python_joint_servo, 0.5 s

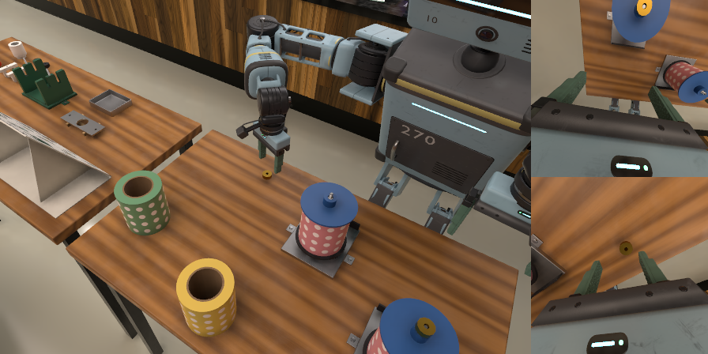R joints 123 85 -105 134 -93 85 -115, 341 -368 81, 0 1 -100, -28 -96 -1, 65. L joints 147 36 -98 97 -62 98 -119, 467 173 317, 0 0 -100, 0 -100 0, 110. Torso joints 430. Base. Camera 948 73 793, -56 -42 -72, -62 78 3
right.servo_j([2.144, 1.477, -1.824, 2.332, -1.628, 1.483, -2.007])
right.gripper.move(0.065)
left.servo_j([2.567, 0.635, -1.711, 1.699, -1.085, 1.716, -2.074])
left.gripper.move(0.110)
torso.move(0.430)
base.move(0.000, 0.000, 0.000)

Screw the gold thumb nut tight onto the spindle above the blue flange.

right.servo_j([2.118, 1.519, -1.837, 2.330, -1.665, 1.462, -2.058])
